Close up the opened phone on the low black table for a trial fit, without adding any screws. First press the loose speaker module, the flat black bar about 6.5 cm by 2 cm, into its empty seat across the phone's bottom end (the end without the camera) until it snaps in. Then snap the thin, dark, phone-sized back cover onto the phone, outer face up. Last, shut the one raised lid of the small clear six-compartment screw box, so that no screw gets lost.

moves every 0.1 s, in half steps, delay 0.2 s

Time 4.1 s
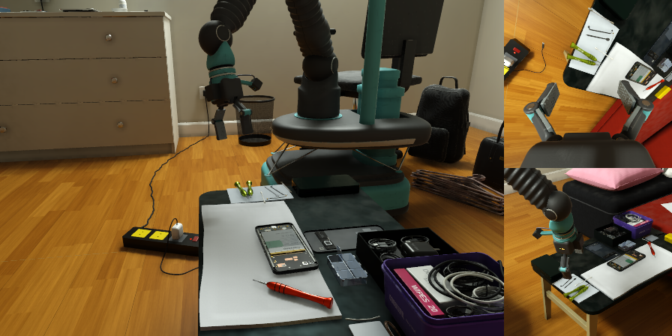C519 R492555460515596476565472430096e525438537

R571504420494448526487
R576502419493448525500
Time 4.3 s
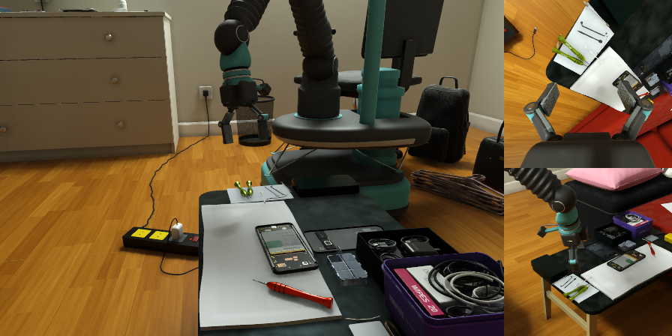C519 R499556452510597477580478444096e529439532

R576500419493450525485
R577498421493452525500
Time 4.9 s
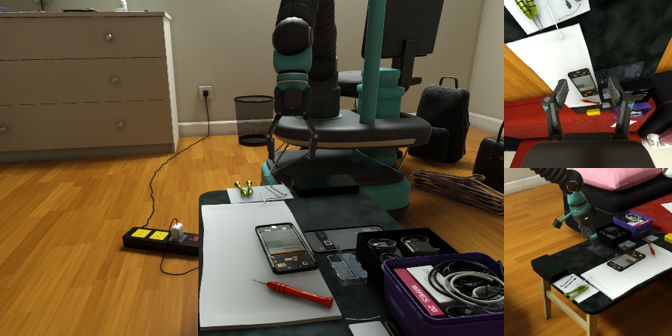C519 R523556426498596472600501496066e543444520

R541506401489476512500
R518526410501486504500
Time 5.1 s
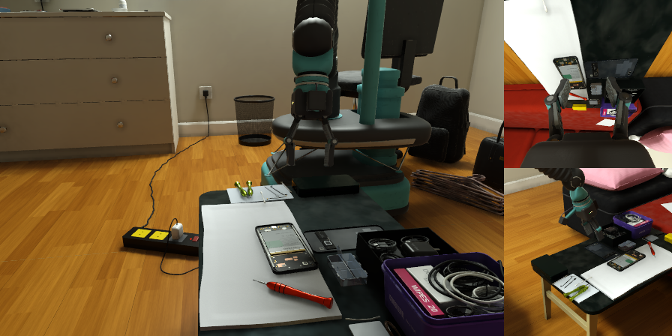C519 R531556417496595469599508510062e547447516

R502556426521494498500
R493578458542500493500
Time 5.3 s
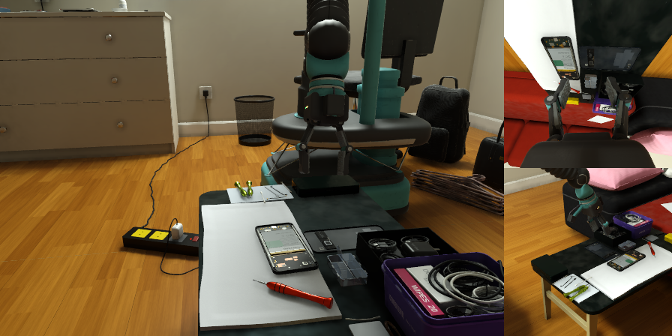C519 R534557407495594466598512517062e550452511

R497582495552502491500
R499558513542502493500
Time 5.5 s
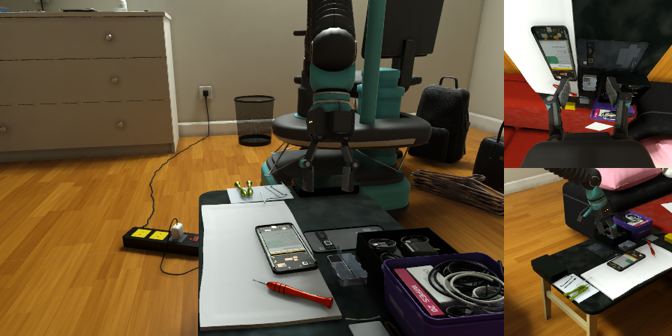C519 R534564400496597476598509520062e549463502

R501528509519500496500
hold
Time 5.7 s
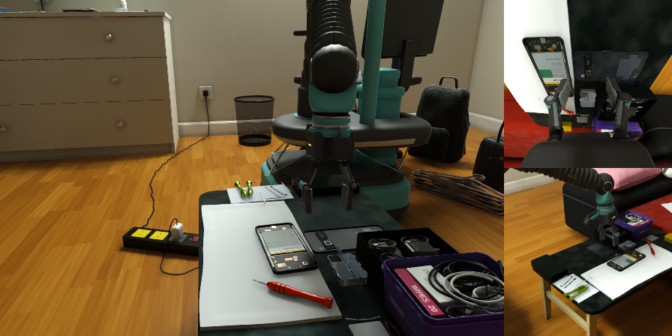C519 R534573400499600496598502520062e548478494

hold
hold
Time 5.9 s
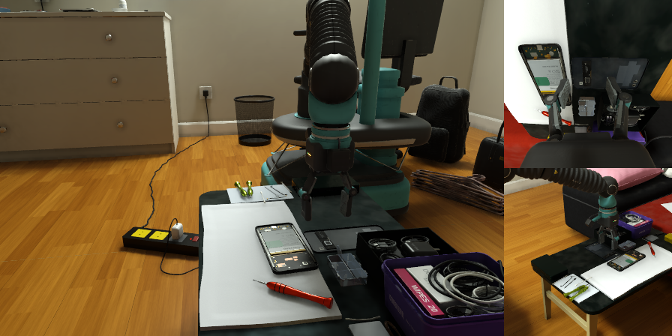C519 R534574401500600500598500520062e548485491

hold
R499506498500500500461
R499512498
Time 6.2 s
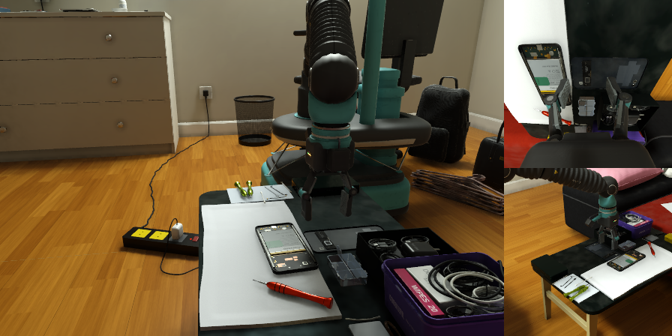C519 R534574401500600500598500520062e548485491

R499518496
R499520496500502500500
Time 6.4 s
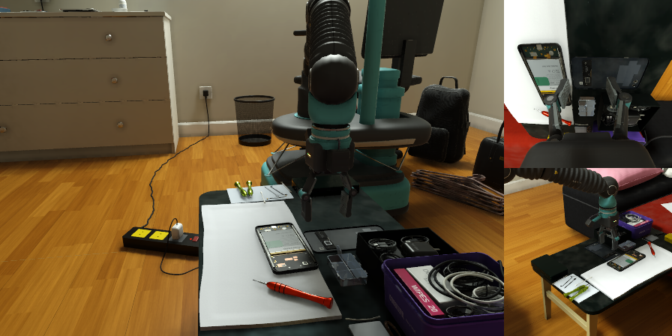C519 R534575401500600500598500520062e548485491

R499522496
R499522496500502500500
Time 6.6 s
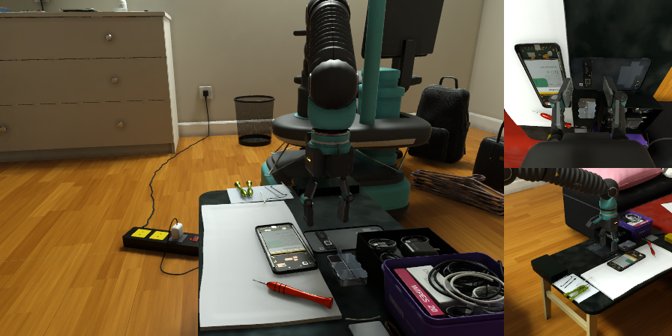C519 R534577400500600500598500520045e547487490

R499522496
R501520497498502501500
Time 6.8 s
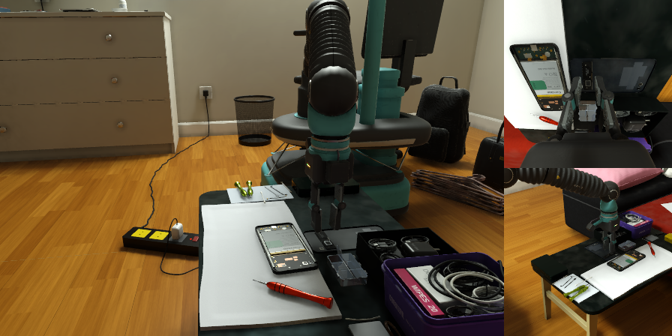C519 R534580400500600500598500519023e547489490

R501512497
R500504500
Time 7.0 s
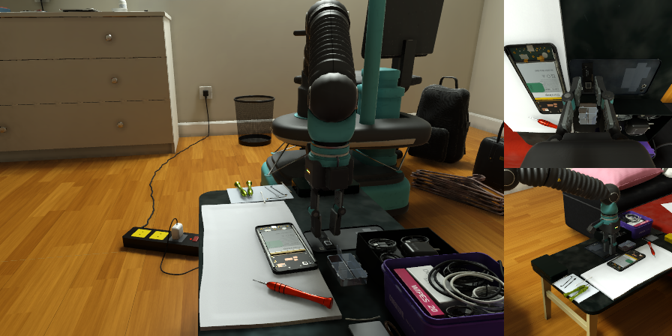C519 R534582399500600500598500519023e547491489

hold
hold
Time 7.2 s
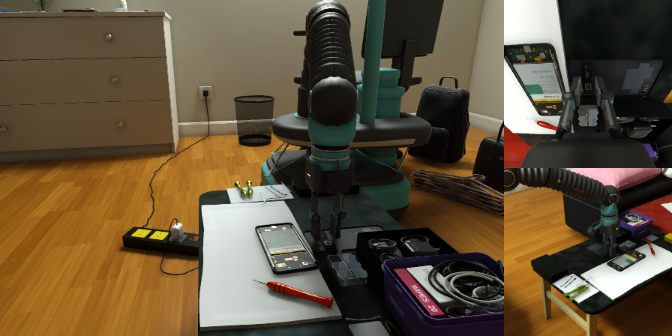C519 R534583399500600500598500518023e547492489

R500500500
hold
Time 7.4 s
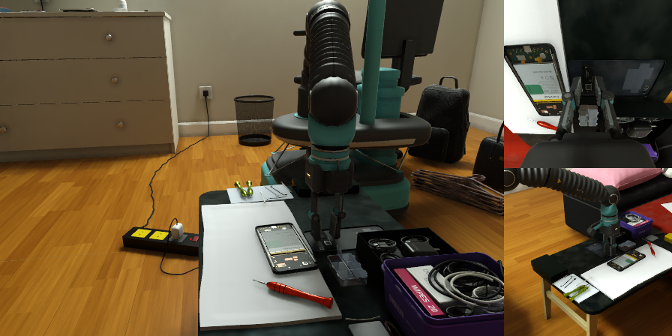C519 R534583399500600500598500518023e547491489

R500504500
R500508500
R500512500
R500510500
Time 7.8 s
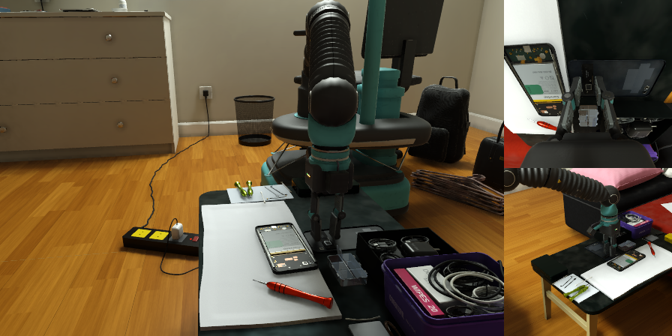C519 R534583399500600500598500518023e547492489

hold
R500504500
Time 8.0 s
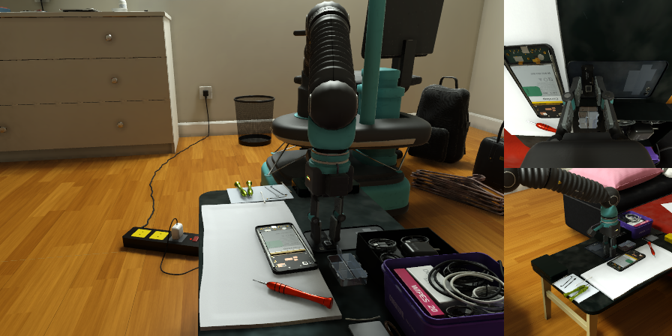C519 R534585399500600500598500518023e547493489

R500504500500500500496
R500506500
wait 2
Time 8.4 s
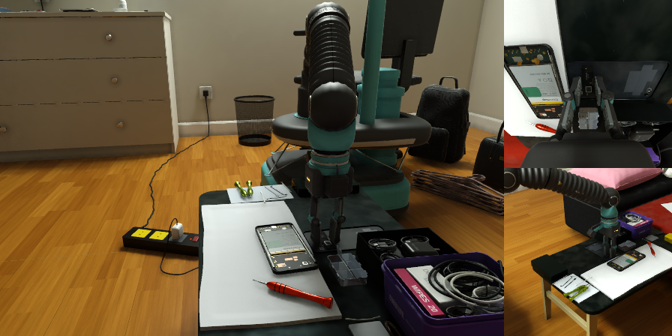C519 R534585399500600500598500518023e547493488

R500506500500500500504
hold
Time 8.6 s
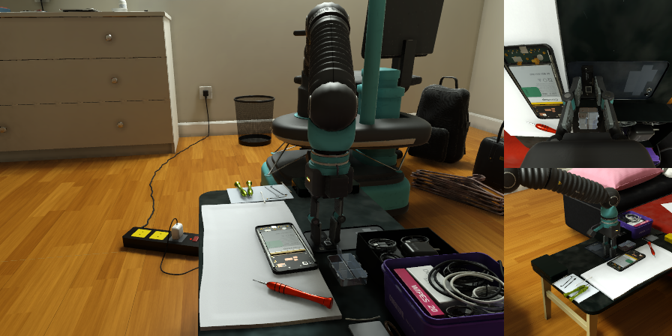C519 R534585399500600500598500518022e547493488

R498504501
hold
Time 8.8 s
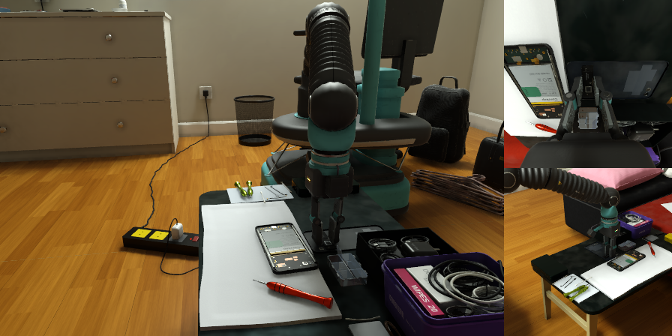C519 R534585399500600500598500518019e547493488

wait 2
R500496500
R498488501500504500500
R493474505500524500500
R487466506500546500500
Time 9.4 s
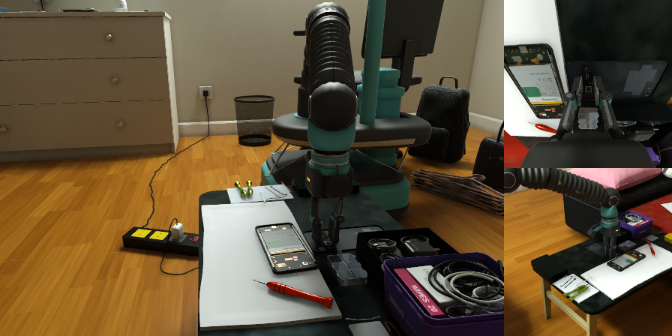C519 R534585399500600500598500518019e547493488

R481470508500558500500
R475478510502560499500
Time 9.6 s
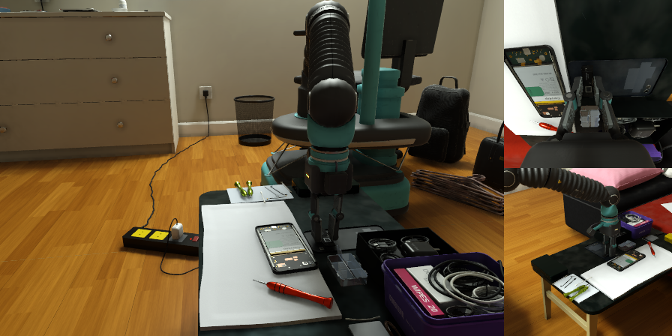C519 R533583399500600500599500511019e547491489

R472484512500560500500
R467490513500560500500
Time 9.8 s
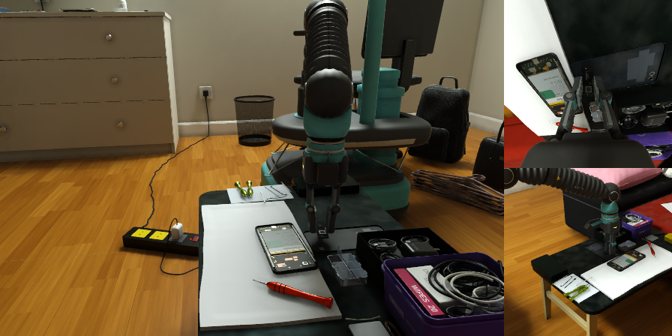C519 R532579400500600500600500490019e546489490

R467494513500562500500
R467496513500562500500
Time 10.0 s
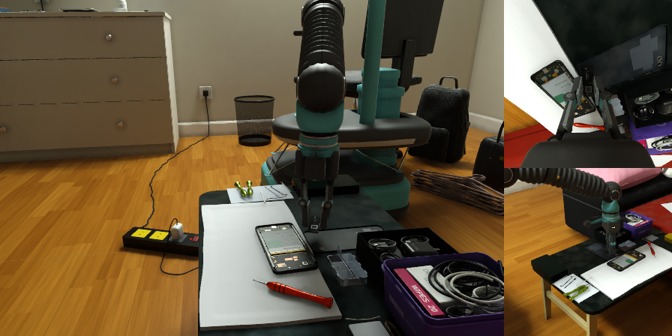C519 R529578401500600500595500468019e545487491

R467496513500560500500
R466498514500560500500
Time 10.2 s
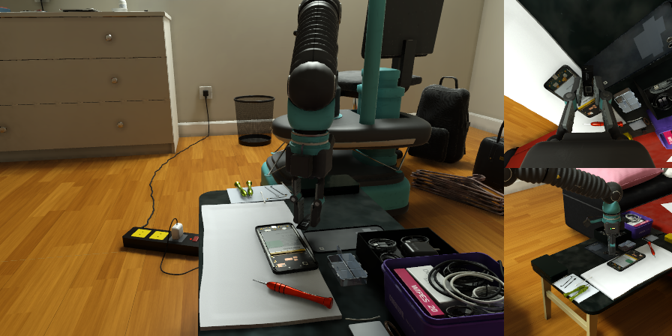C519 R525577403500600500585500448019e543486492

R465504517500560500500
R464508515500560500500
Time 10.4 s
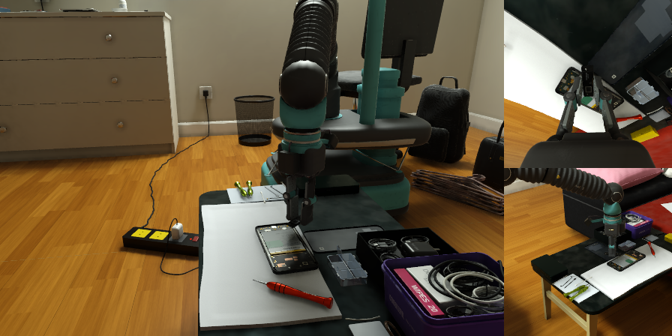C519 R522577404500600500572500430019e541485492

R463510513500560500500
R467512513500556500500
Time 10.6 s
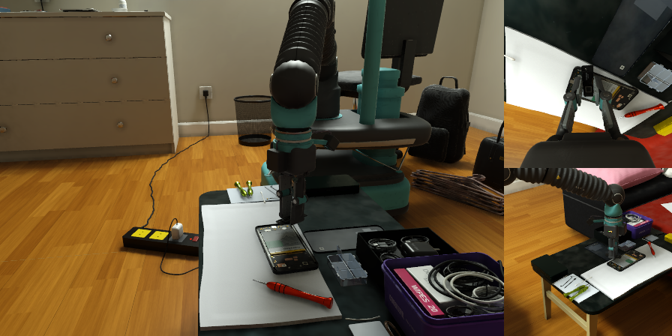C519 R518577405500600500554500416019e539484493

R480508509500536500500
R492504506
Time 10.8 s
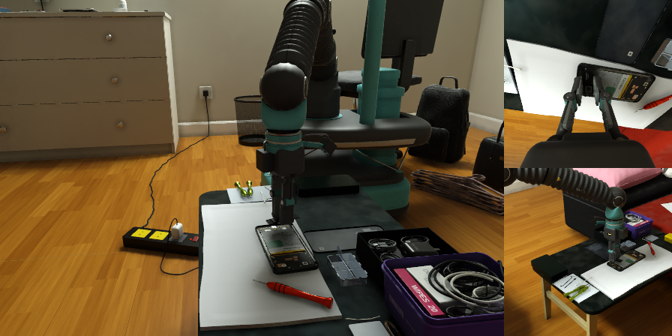C519 R514578407500600500535500406019e537484494

hold
hold
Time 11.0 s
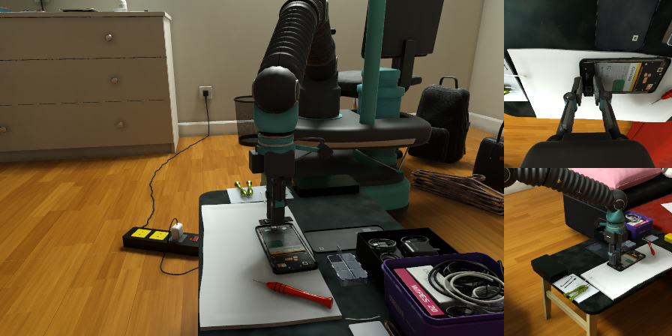C519 R511579408500600500520500402019e535484494

R500498500500500500500
hold
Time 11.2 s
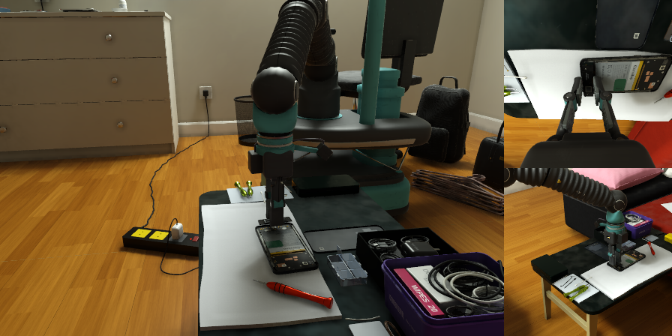C519 R511579408500600500519500402019e535484494

hold
R501508497
R501516497
R500516500
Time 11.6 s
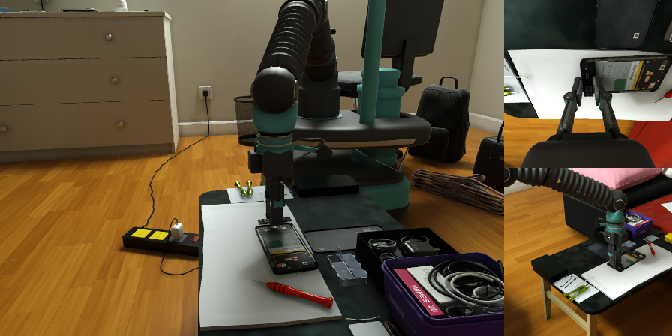C519 R511579408500600500519500402019e535484494

R500508500
hold
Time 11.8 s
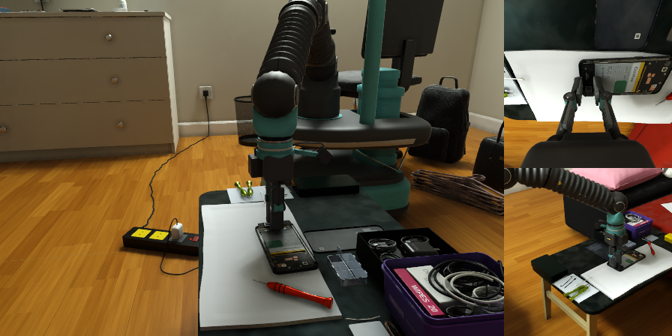C519 R511582408500600500519500402019e535486493

R500502500500500500510
R501500502500500500505
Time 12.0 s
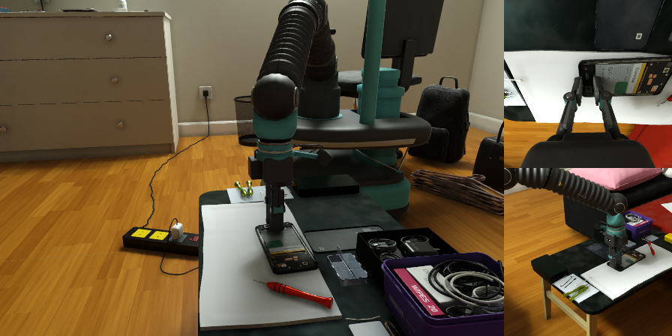C519 R511582408500600500519500402019e535486493

hold
hold
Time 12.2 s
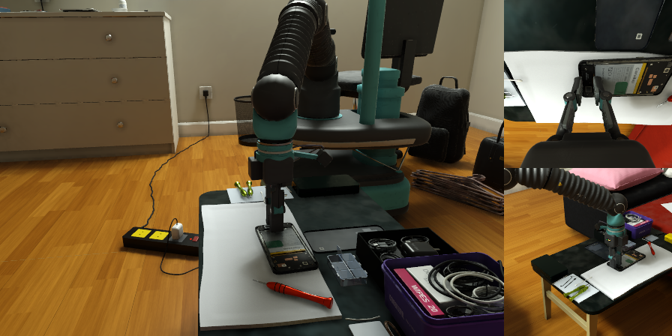C519 R511582408500600500519500402019e535486493

hold
hold
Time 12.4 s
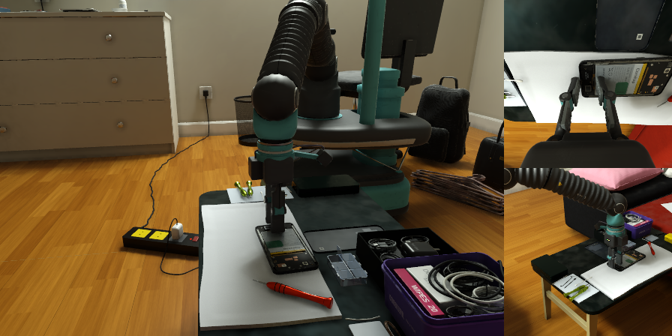C519 R511582408500600500519500402029e535486493

hold
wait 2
R498500501
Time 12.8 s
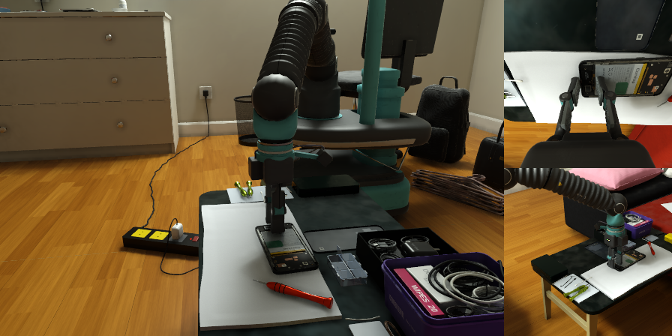C519 R511582408500600500519500402029e535486493

hold
hold
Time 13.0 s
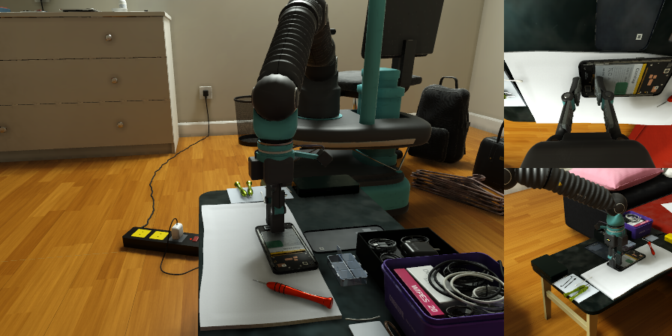C519 R511582408500600500519500402024e535486493

hold
R500494500
R500488500500500500476
hold
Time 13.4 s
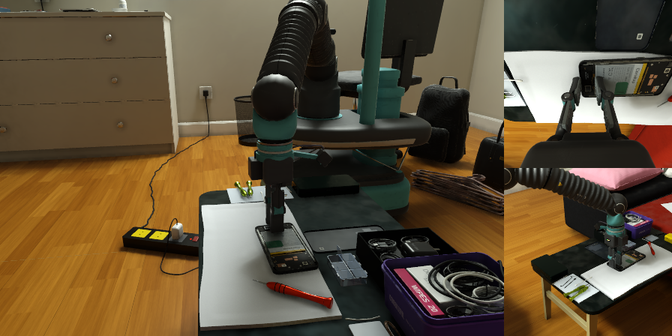C519 R511582408500600500519500402024e535486493

R500496500
hold
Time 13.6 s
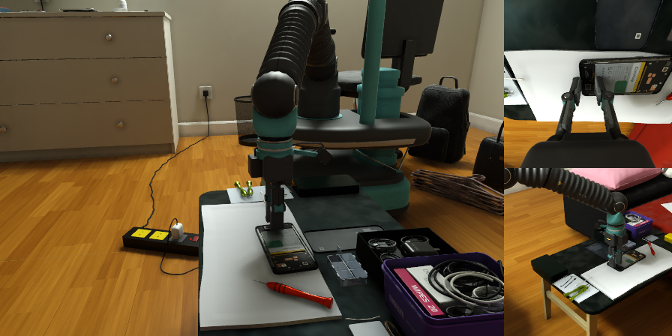C519 R511581408500600500519500402024e535485494

hold
hold
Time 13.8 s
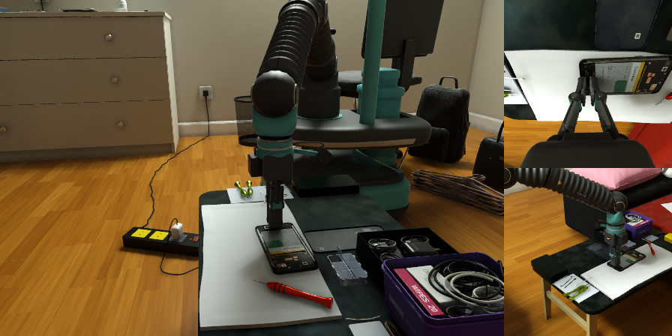C519 R511581408500600500519500402000e535485494

hold
R500506500
R500514500
